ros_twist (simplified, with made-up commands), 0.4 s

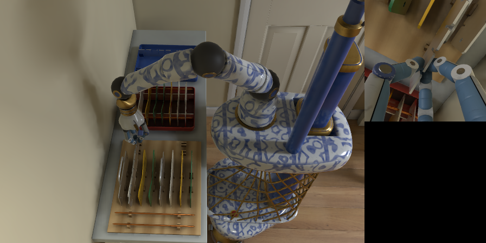R 513 119 90, -8 15 -99, 100 1 -8, 0, tips 0 -9 146, 5 4 146, -5 4 145. Base. Camera 295 820 1143, 4 -60 -80, -100 -4 -2

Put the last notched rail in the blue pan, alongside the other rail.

twist: {linear: {x: -0.019, y: -0.058, z: 0.196}, angular: {x: 0.00, y: -0.01, z: -0.07}}
gripper: {position: 0.023}
thumb: {thumb_x: 0.000, thumb_y: 0.000, thumb_z: 0.000}
index: {index_x: 0.000, index_y: 0.000, index_z: 0.000}
middle: {middle_x: 0.000, middle_y: 0.000, middle_z: 0.000}
cmd_vel: {linear: {x: 0.000, y: 0.000}, angular: {z: 0.000}}
